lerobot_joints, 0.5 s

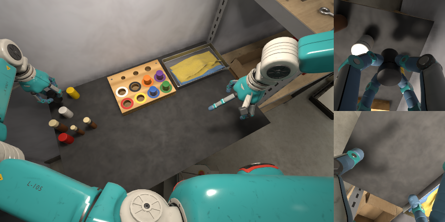R joints 137 26 -115 101 138 -54 55, 370 1 171, 1 0 -100, 95 30 1, 92, tips 0 -53 123, 96 0 108, 0 52 123, -96 0 109. L joints 47 90 -48 64 -83 86 70, 415 675 99, 1 -1 -100, 10 100 -1, 27, tips 0 20 123, 20 0 123, 0 -20 123, -20 0 122. Torso joints 398. Base. Camera 122 248 642, 41 -3 -91, 2 -100 4
{"right_j1.pos": 137.1, "right_j2.pos": 26.1, "right_j3.pos": -115.2, "right_j4.pos": 101.0, "right_j5.pos": 138.2, "right_j6.pos": -53.9, "right_j7.pos": 54.8, "right_grip.pos": 73, "right_thumb_x.pos": 0.0, "right_thumb_y.pos": -53.0, "right_thumb_z.pos": 122.9, "right_index_x.pos": 96.4, "right_index_y.pos": 0.0, "right_index_z.pos": 108.4, "right_middle_x.pos": 0.0, "right_middle_y.pos": 52.4, "right_middle_z.pos": 123.4, "right_ring_x.pos": -95.7, "right_ring_y.pos": 0.0, "right_ring_z.pos": 109.1, "left_j1.pos": 47.2, "left_j2.pos": 90.2, "left_j3.pos": -48.3, "left_j4.pos": 63.6, "left_j5.pos": -82.6, "left_j6.pos": 86.4, "left_j7.pos": 70.1, "left_grip.pos": 21, "left_thumb_x.pos": 0.0, "left_thumb_y.pos": 19.9, "left_thumb_z.pos": 122.7, "left_index_x.pos": 19.9, "left_index_y.pos": 0.0, "left_index_z.pos": 122.8, "left_middle_x.pos": 0.0, "left_middle_y.pos": -20.4, "left_middle_z.pos": 122.8, "left_ring_x.pos": -20.4, "left_ring_y.pos": 0.0, "left_ring_z.pos": 122.5, "t1.pos": 398.5, "forward.pos": 0.0, "left.pos": 0.0, "turn_left.pos": 0.0}

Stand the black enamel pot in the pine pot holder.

{"right_j1.pos": 137.1, "right_j2.pos": 26.1, "right_j3.pos": -115.2, "right_j4.pos": 101.0, "right_j5.pos": 138.2, "right_j6.pos": -53.9, "right_j7.pos": 54.8, "right_grip.pos": 73, "right_thumb_x.pos": 0.0, "right_thumb_y.pos": -53.0, "right_thumb_z.pos": 123.3, "right_index_x.pos": 96.1, "right_index_y.pos": 0.0, "right_index_z.pos": 108.6, "right_middle_x.pos": 0.0, "right_middle_y.pos": 52.7, "right_middle_z.pos": 123.4, "right_ring_x.pos": -96.7, "right_ring_y.pos": 0.0, "right_ring_z.pos": 108.5, "left_j1.pos": 50.3, "left_j2.pos": 89.7, "left_j3.pos": -47.6, "left_j4.pos": 75.3, "left_j5.pos": -84.1, "left_j6.pos": 88.6, "left_j7.pos": 80.2, "left_grip.pos": 9, "left_thumb_x.pos": 0.0, "left_thumb_y.pos": 11.8, "left_thumb_z.pos": 119.7, "left_index_x.pos": 8.7, "left_index_y.pos": 0.0, "left_index_z.pos": 118.6, "left_middle_x.pos": 0.0, "left_middle_y.pos": -9.3, "left_middle_z.pos": 118.6, "left_ring_x.pos": -10.4, "left_ring_y.pos": 0.0, "left_ring_z.pos": 118.5, "t1.pos": 398.4, "forward.pos": 0.3, "left.pos": 0.0, "turn_left.pos": 0.0}
